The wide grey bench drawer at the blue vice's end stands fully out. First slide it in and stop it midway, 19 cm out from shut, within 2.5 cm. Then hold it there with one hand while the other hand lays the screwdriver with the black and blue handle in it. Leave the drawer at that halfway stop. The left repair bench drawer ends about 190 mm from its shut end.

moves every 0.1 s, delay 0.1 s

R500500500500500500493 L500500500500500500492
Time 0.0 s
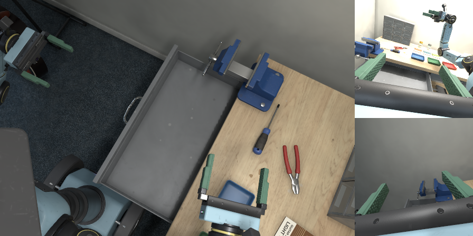C575 R529656269522507597596516477110e510723193 L415687337590507456456495410110e331745342

R502504501499500500500 L501504500499499501500
R505509503497501501491 L503510500498497503490
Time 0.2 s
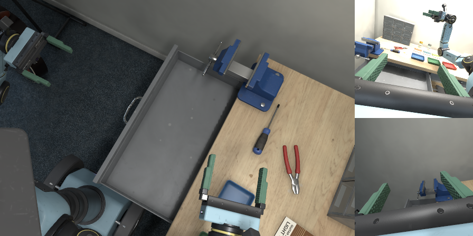C575 R529656269522507597596515477103e510723193 L415687337590507456457495410102e331745342

R510519506494501502500 L506520500495493506500
R514529509490501502492 L509530500493490508492
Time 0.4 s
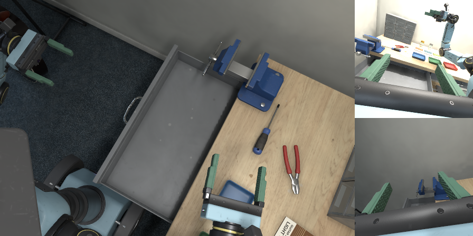C575 R531661270523512596596516475096e510724193 L417691337591510461462489408093e329747340

R519538512487502503500 L513541500490487511500
R523546513485503503493 L515549500488485514492
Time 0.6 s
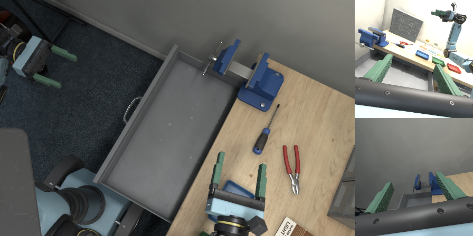C575 R534666272524519595595515473088e510724193 L419697337593513466469483407085e327749339

R525549514484503503500 L515553500487484515500e489516488
R525550514484503504493 L515553500488483515492e494516488
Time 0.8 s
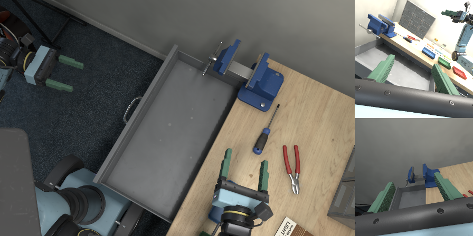C575 R540680276525534591594514469081e510725192 L423712337595523478486468406077e323754336

R524549514484503504500 L515553499488483515500e498514488
R524549514484502504492 L514553499487483515491e502514489
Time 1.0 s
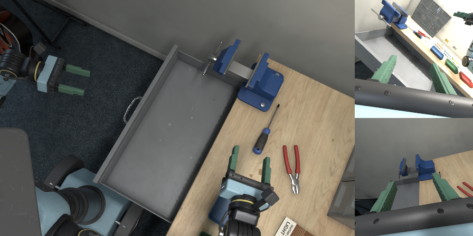C575 R546691279526545585593513465074e510724191 L426723337594532488502459409069e322757333

R524548513484503504500 L513554499487483515500e507515488
R524548512484503504493e504484503 L513554499488483515492
